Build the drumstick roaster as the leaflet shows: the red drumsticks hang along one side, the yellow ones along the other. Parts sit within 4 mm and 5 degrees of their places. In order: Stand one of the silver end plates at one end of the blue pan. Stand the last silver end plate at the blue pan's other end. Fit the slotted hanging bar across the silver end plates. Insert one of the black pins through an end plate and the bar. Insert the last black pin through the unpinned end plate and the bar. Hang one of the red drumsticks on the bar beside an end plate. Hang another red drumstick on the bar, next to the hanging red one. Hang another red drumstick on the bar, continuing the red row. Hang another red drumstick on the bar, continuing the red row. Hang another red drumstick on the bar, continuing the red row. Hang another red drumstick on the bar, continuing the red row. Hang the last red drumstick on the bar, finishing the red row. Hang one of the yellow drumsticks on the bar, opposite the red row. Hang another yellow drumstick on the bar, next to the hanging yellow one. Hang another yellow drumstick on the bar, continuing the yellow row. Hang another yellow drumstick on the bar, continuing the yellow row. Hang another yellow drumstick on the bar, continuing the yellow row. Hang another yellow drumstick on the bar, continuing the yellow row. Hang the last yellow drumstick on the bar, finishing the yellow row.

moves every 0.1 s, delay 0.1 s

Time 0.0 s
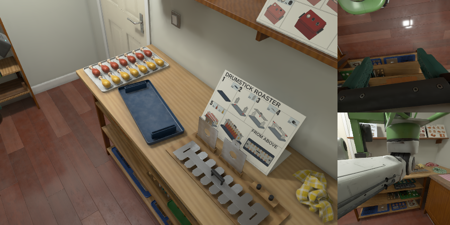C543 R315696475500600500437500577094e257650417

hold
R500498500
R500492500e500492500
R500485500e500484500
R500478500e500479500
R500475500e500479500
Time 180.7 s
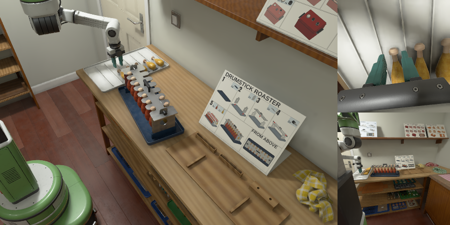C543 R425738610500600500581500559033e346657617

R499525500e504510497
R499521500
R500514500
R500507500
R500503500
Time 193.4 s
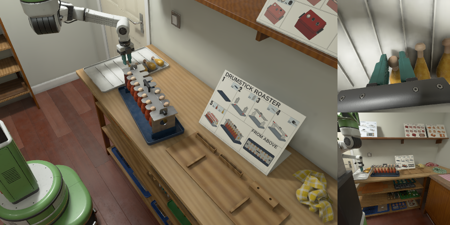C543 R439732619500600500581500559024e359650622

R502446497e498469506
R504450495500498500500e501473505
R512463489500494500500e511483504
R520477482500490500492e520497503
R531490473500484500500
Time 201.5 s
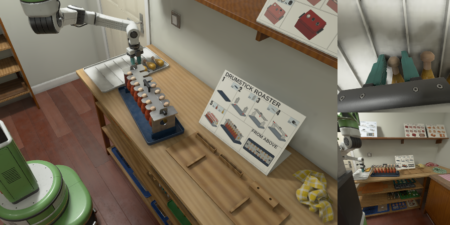C543 R451749629500600500581500559033e375660620

R500500500
hold
R500499500500500500490
hold
hold
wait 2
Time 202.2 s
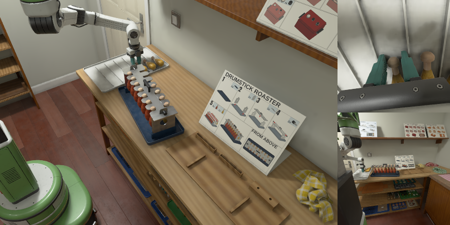C543 R451749630500600500581500559025e375660620

hold
R500500499500500500497
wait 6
R500492499
R501482498
R502467498499500499500
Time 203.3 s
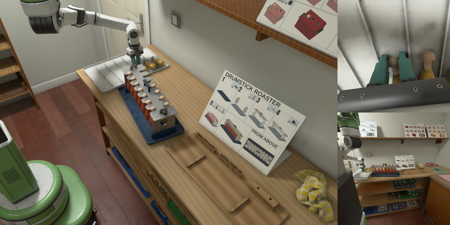C543 R451747629500600500581500559024e374658620

R502455496498500499500
R503448495497500498500e490475507
R505447493496500497500e493474507
R506449492495499497500e494479505
R507455489495498497500e497482504
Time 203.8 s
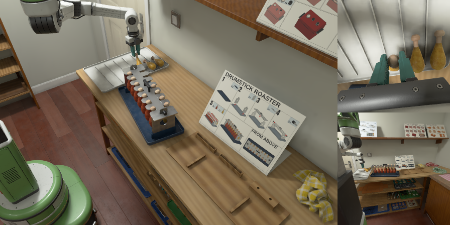C543 R453725627503600496581499559024e370649623

R512467482497493498500
R516481474499487500492
R522491466501481501500
R525497460502477502500
R526499456502476503500e535498498
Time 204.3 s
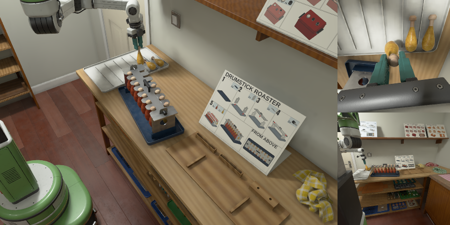C543 R460710616507600494569500573024e374643624

R526499456501475503500e539496496
R526499456501474503504
R526499455501474503500
R526499454501475503500
R525499453500475503500
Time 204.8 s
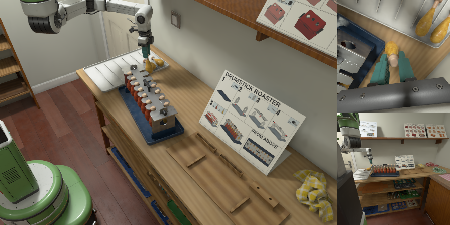C543 R475710590502600499525500597023e400644620

R524500452500475501500e542503483
R522500451500475500500
R521500450500476500500
R521501449499476500500
R520501451500478500500e536505475
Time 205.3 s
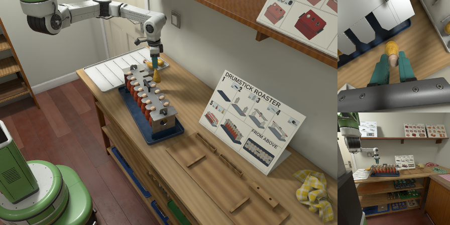C543 R488710564500600500480500598023e421647609

R518501455500480500500e533503475
R512500465500487499500e523503481
R505501477500494499500e513503488
R501500489
hold
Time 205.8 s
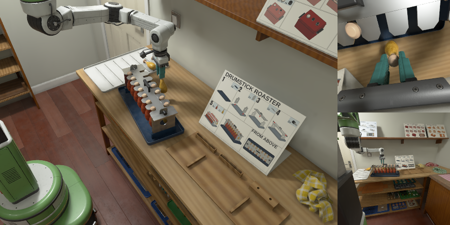C543 R494711546500600500457500590023e432648601

hold
hold
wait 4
R493498497501500501500
R486498494
R480499491503500501500
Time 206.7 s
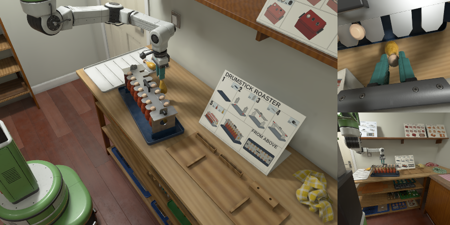C543 R492711544500600501457499590023e432648600

R476499489504500502500
R475499488504500502500e501498500
R477500490503499502500e501497500
R484502493502500502500
R491504495501500501510
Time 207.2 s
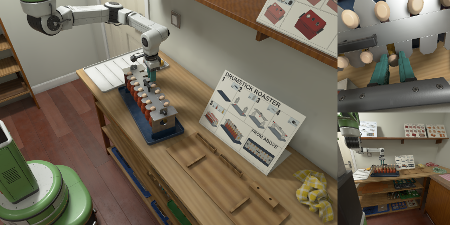C543 R480711539497600507456493590023e432648601

hold
hold
hold
R499500500
hold
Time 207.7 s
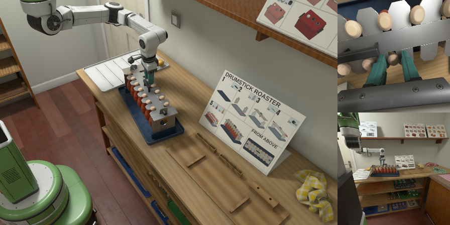C543 R479712538497600507456492590033e432648600

hold
hold
hold
hold
R501491500499500499500
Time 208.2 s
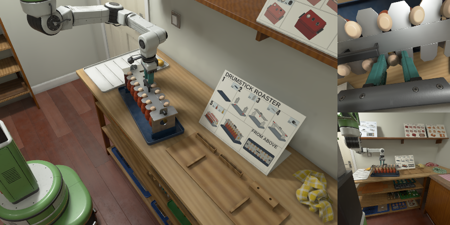C543 R479712538496600507456492590033e432648600

R501483501497501497500
R500477506494503494500
R499477515492506493500
R497484530495512494500
R494493543499518496500e462492526
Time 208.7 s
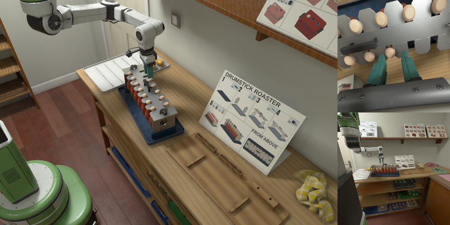C543 R479702543505600499462503593033e422646609

R493498551501521497500e460489525
R492500555502521497500
R492500556503521497500
R492499556504522497500
R492499556504522498500e463490513
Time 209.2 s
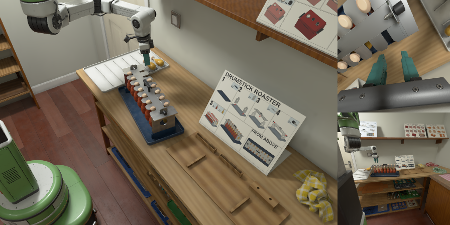C543 R475702571510599498500502600033e400642620

R492501556504522499500e467491510
R492505555504522500500e472494507
R492510554503522502500e476498505
R491519550502520506500e487502502
R490529546502519508500e499507499
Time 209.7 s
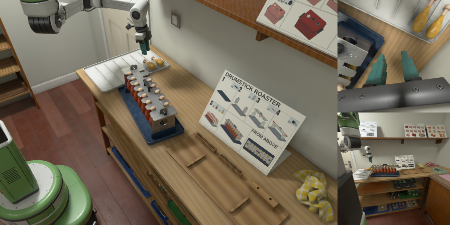C543 R471704597511599500535496593033e387639624

R491534543501518507500e502511498
R492535542501517505500e502511498
R493535542501517503500
R494535541501517501500
R494534541500516500500
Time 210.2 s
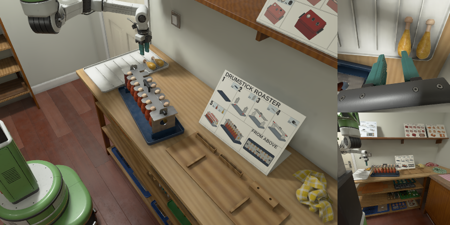C543 R467721621499600500564501577033e387645623

R494532538500515499500
R496524529500512499500
R497515519501508499500
R499507509
R499502503501501500500
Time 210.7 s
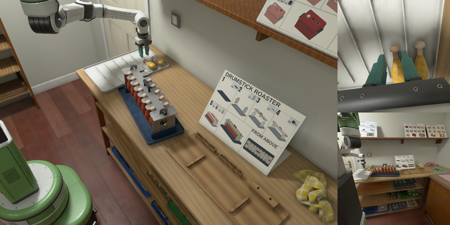C543 R464736639500600500581500559033e387653621

hold
hold
R500505499
R500512499
R500520499e505509496
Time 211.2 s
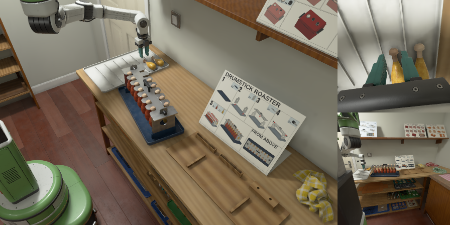C543 R464737639500600500581500559033e388654620

R500525499e506511495
R500522499e505511495
R500515499e504507497
R500507500e501504498
R500503500e500503499
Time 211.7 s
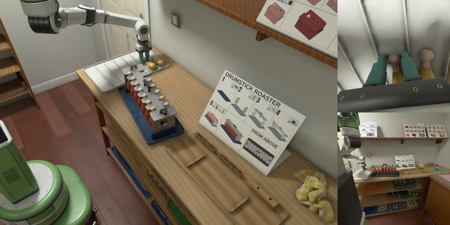C543 R464748639500600500581500559033e390659618

Re500501500
hold
R500499500500500500490
hold
hold
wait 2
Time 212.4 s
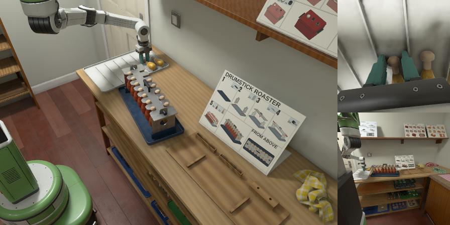C543 R464748639500600500581500559031e390659618

hold
hold
hold
R500491499
R500480499
R501463499
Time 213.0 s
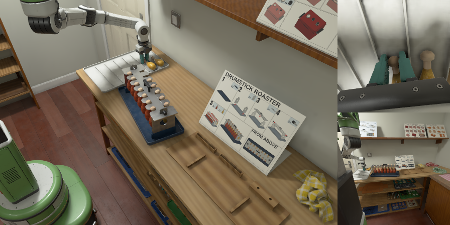C543 R464746638500600500581500559024e389657619

R502451498e492474509
R503444497e494467510
R502444496e495467509
R503450493499498500500
R504458488499495500500
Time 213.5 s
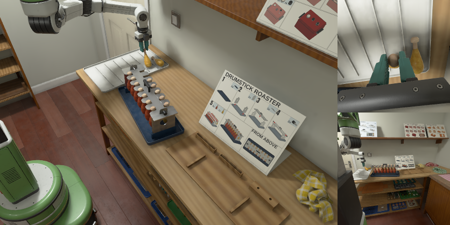C543 R465720637500600501581500559024e386642623

R507473476500489500500
R509486465500482500492
R512495456500477500500e509496499
R513497451499474500500
R514498448499473500500
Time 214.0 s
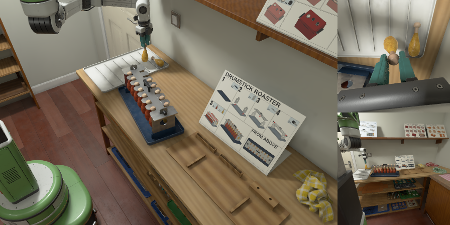C543 R470710620500600500560499580024e389639623

R513499449500473500504
R513499449500473500500e523502494
R514499448499473500500e524503493
R514500448499473500500e527505491
R514500449500473500500e529507489
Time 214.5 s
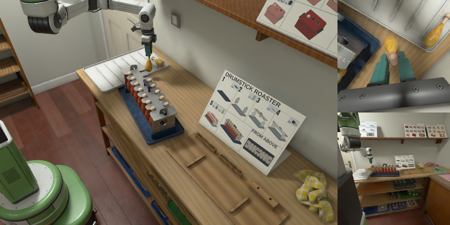C543 R476709596500600500519500598023e398640621

R516500449500473500500e533506486
R518500449499473500500e536506483
R518501449499474500500
R517501452500476500500
R512501463500484500500
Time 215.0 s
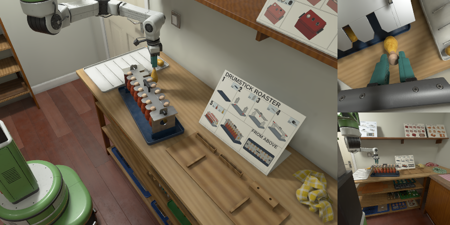C543 R486710566500600500467500594023e419645611

R506501475500493500500
R501500488
R500500496
hold
R500499500500499500500
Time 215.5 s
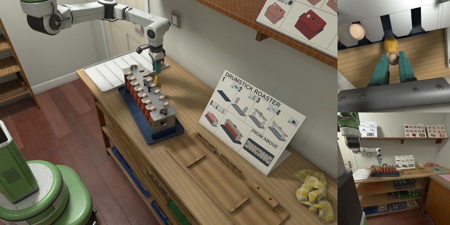C543 R488711557500600500457500590023e423646608

hold
hold
R494499497
R487499493502500501500e499495502
R480499490503500502500
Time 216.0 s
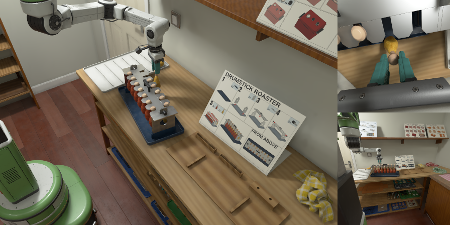C543 R486711556500600501456499590023e423646608

R477499489504500502500
R476499489504500502500
R478500490504500502500
R484502493
R491504496501500501510
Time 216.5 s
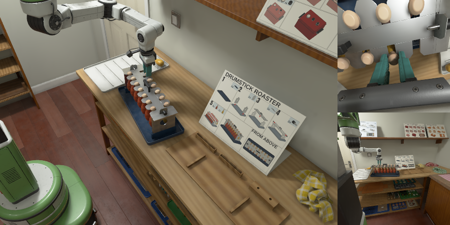C543 R475711551497600508456492590023e423645608

R496503498
R499501499
hold
hold
hold
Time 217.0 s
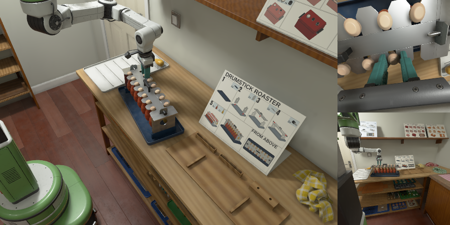C543 R474712550496600508456491590033e423646608

hold
hold
hold
R500492500499500499500
R501484500497501497500e494491506
